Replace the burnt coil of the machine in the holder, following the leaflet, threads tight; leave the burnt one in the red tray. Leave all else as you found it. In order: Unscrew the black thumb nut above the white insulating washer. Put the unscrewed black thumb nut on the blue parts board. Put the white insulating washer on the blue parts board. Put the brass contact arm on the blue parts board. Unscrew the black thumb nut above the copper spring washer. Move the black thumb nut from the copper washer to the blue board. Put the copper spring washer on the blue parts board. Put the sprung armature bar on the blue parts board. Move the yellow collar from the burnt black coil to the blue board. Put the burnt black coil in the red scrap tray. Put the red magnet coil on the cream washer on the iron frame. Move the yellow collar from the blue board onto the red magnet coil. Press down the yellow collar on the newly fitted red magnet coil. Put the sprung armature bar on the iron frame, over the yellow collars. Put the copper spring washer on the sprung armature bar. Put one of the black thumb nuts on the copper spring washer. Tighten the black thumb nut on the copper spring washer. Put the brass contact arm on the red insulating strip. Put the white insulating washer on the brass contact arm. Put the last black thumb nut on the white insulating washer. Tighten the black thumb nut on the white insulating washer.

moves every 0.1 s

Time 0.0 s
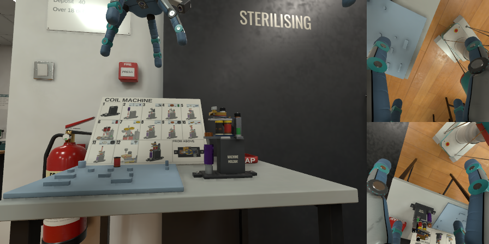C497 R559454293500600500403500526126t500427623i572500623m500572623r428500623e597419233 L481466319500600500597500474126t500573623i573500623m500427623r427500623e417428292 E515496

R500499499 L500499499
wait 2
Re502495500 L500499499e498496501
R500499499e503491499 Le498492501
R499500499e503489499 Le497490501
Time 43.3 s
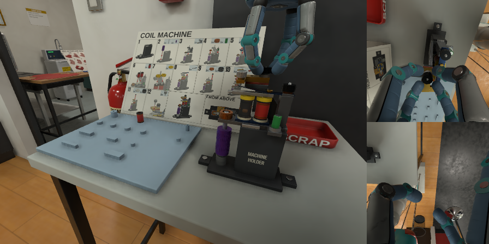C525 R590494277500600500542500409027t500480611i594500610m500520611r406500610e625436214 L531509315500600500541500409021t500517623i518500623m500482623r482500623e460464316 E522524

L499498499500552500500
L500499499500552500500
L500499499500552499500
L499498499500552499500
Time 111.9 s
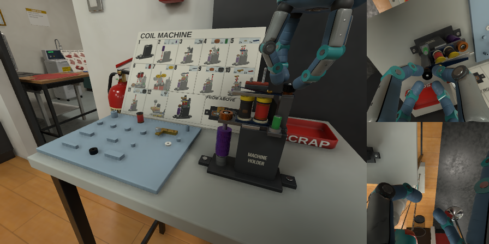C525 R590495277500600500542500409027t500480611i594500610m500520611r406500610e625436214 L537512307496600507400496502022t500518623i518500623m500482623r482500623e468465312 E522524

L500507499
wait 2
L500499499500500500500
hold
Lt500495500i496500500m500504500r504500500
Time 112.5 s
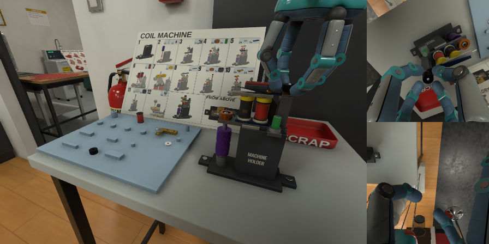C525 R590495277500600500542500409027t500480611i594500610m500520611r406500610e625436214 L537514307496600507400495506022t500518623i518500623m500482623r482500623e468467313 E522524

L499498499500497500500r505500500
L499498499500493500500t500494500i495500500m500505500r505500500
L500498499501487499500t500499500i499500500m500501500r501500500
L500499499501480499500t500496497i495500497m500505497r505500497
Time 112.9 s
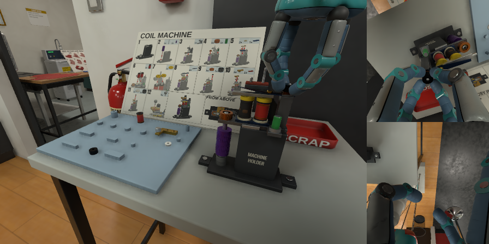C525 R590495277500600500542500409027t500480611i594500610m500520611r406500610e625436214 L537514307495600507400496499014t500513624i514500623m500486623r486500623e468467313 E522524

L500499499502466498500t500493495i490500494m500510494r510500494
L500499499502453497500t500491495i488500494m500512494r512500494
L500498499502448496500i490500495m500510495
L500497499502447496500t500492496i490500495m500510495r511500494
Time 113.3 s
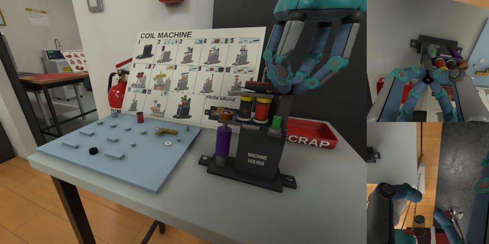C525 R590495277500600500542500409027t500480611i594500610m500520611r406500610e625436214 L537514307495600507422501437010t500512622i512500622m500488622r488500622e468466312 E522524

L500498499503446496500i489500494m500511494
L500498499503445496500r512500493
L499498499502446496500
L499498499502446497500
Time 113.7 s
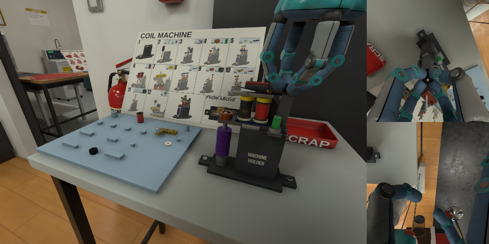C525 R590495277500600500542500409027t500480611i594500610m500520611r406500610e625436214 L537514307496600507492507401010t500512622i512500622m500488622r488500622e468465313 E522524

L500498499502446497500
L500498499503446497500
L499498499503446496500
L500498499503447496500
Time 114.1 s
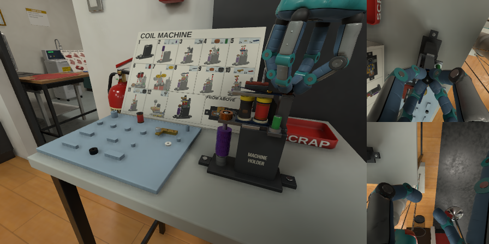C525 R590495277500600500542500409027t500480611i594500610m500520611r406500610e625436214 L537514307496600507568508427010t500512622i512500622m500488622r489500622e468464312 E522524

L500498499502447496500t500492496r510500495
L500498499502446497500e499501500
L499498499502446497500
L500498499503446497500
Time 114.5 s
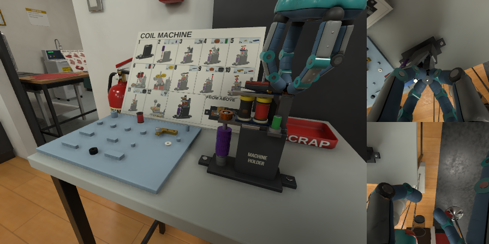C525 R590495277500600500542500409027t500480611i594500610m500520611r406500610e625436214 L537514307496600507600505498010t500512622i512500622m500488622r489500622e468464312 E522524

L500498499503446497500
L499498499503446496500
L499498499503446496500
L500498499502446497500
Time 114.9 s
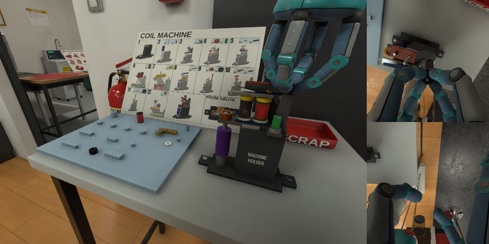C525 R590495277500600500542500409027t500480611i594500610m500520611r406500610e625436214 L537514307496600508570497572010t500512622i512500622m500488622r489500622e468462312 E522524

L500498499502446497500
L500498499503446497500
L499498499503446497500
L499498499502447496500
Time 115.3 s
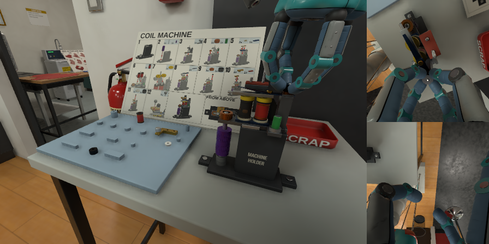C525 R590495277500600500542500409027t500480611i594500610m500520611r406500610e625436214 L537514307495600507506493600010t500512622i512500622m500488622r489500622e468460312 E522524

L500498499502446496500
L500498499503446497500
L500498499503446497500
L500498499502450497500
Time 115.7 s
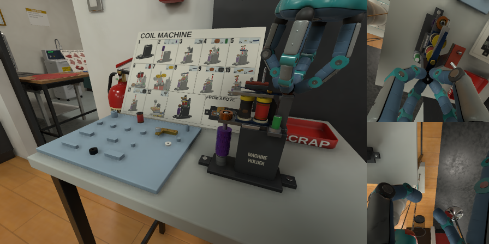C525 R590495277500600500542500409027t500480611i594500610m500520611r406500610e625436214 L537514307495600508424492565010t500512622i512500622m500488621r488500622e468458311 E522524

L499498499501469498500
hold
L500498499500498500500
hold
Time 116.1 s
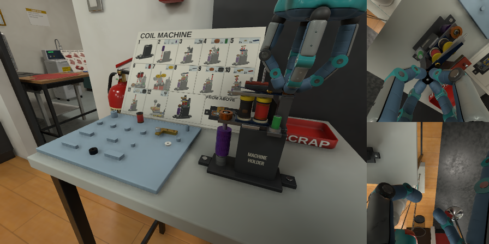C525 R590495277500600500542500409027t500480611i594500610m500520611r406500610e625436214 L537514307495600507409493541010t500512622i512500622m500488621r488500622e468457311 E522524

Lt500493497i492500496m501508496r508500496
L500498499500501500500t500498499i497500499m500503499r503500499
L500498499500502500500t500501500i501500500m500499500r499500500
L499498499500504500500t500502500i502500500m500498500r498500500
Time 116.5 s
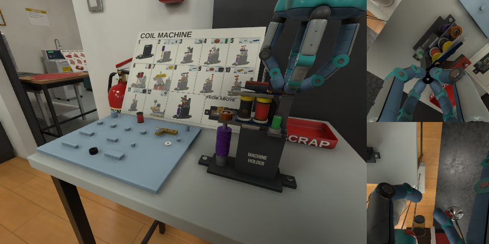C525 R590495277500600500542500409027t500480611i594500610m500520611r406500610e625436214 L537514307495600507410493543013t500513623i514500622m500487622r487500622e468457311 E522524

L499497499500505500500t500503500i503500500m500497500r497500500
L500495499500506500500
L500494499500509500500i501500500
L499493499500514501500t500502500i501500500r498500500
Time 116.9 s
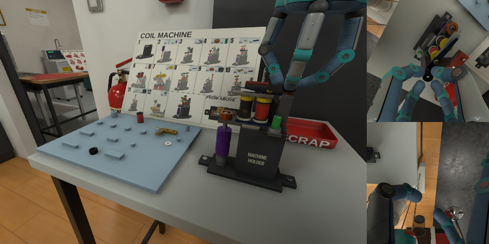C525 R590495277500600500542500409027t500480611i594500610m500520611r406500610e625436214 L537513307496600507416493554018t500516623i516500622m500485622r485500622e468457311 E522524

L499492499499521502500i502500501m500498501
L500494499499534502500r498500501
L500498499498546503500t500501500m500498501
L499499499498552504500
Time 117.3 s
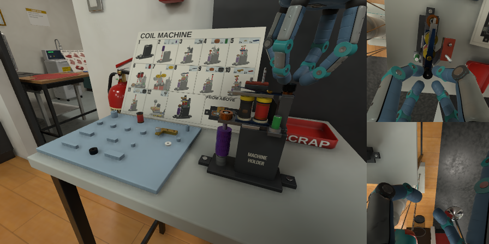C525 R590495277500600500542500409027t500480611i594500610m500520611r406500610e625436214 L537511307495600507459492591021t500517623i517500623m500483623r483500623e468457311 E522524

L499499499498553503500
L500499499498553503500
L500499499498553504500
L500499499498553504500
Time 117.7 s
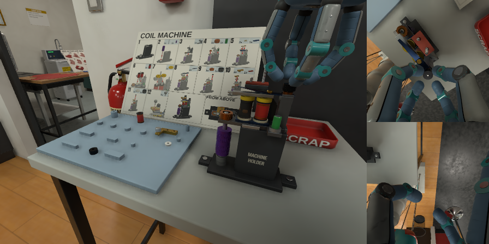C525 R590495277500600500542500409027t500480611i594500610m500520611r406500610e625436214 L537511307496600508527494596021t500518623i517500623m500483623r482500623e468459311 E522524

L500498499497553503500
L499498499497553503500
L499499499498553503500
L500499499498554503500
